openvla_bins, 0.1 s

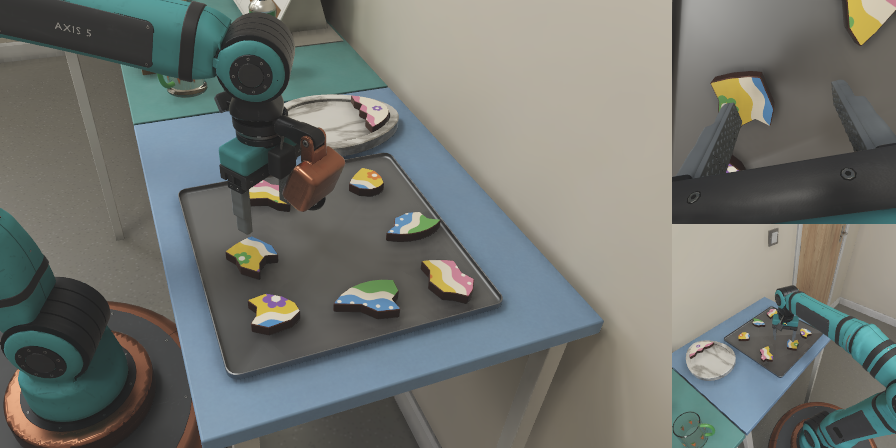R -98 -21 847, -2 77 64, 61 -50 62, 75. Camera 589, 3 -77 -64

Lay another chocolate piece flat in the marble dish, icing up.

125 132 125 128 126 126 174
